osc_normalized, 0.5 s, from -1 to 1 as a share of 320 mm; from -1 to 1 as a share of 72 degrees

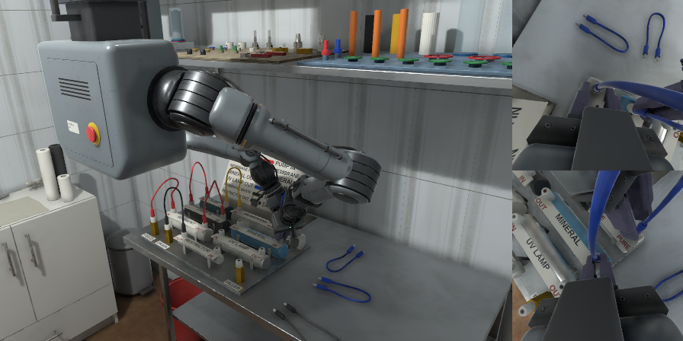R 458 -96 942, 29 50 -82, 87 -49 0, 12. L 551 -82 945, 16 -55 -82, -96 -27 0, 29. Base. Camera -455 -840 1615, 69 64 -35, 67 -74 -3

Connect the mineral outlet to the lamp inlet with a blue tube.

[-0.003, -0.004, 0.008, 0.000, 0.000, 0.000, 0.36, -0.002, 0.004, 0.007, 0.000, 0.000, 0.000, 0.35, 0.000, 0.000, 0.000]
